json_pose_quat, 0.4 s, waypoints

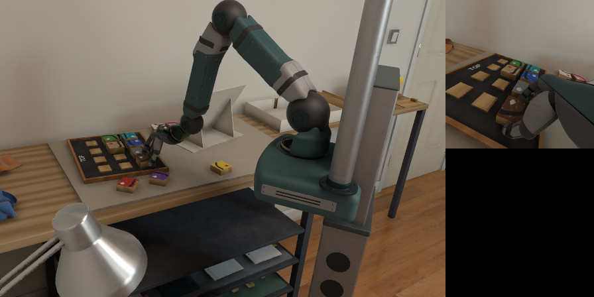R 595 -83 39, 35 32 -88, 73 -69 4, 37, tips 15 11 124, 16 81 125, 6 45 63. Base. Camera -82 1109 708, 29 -86 -41, -93 -35 8
{"arm": {"position": [0.595, -0.083, 0.039], "rotation": [0.077, -0.888, -0.389, -0.233], "gripper": 0.037, "thumb": [0.015, 0.011, 0.124], "index": [0.016, 0.081, 0.125], "middle": [0.006, 0.045, 0.063]}, "base": [0.000, 0.000, 0.000]}

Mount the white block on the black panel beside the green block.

{"arm": {"position": [0.594, -0.084, 0.053], "gripper": 0.041, "thumb": [0.015, 0.007, 0.124], "index": [0.016, 0.084, 0.125], "middle": [0.006, 0.045, 0.064]}}
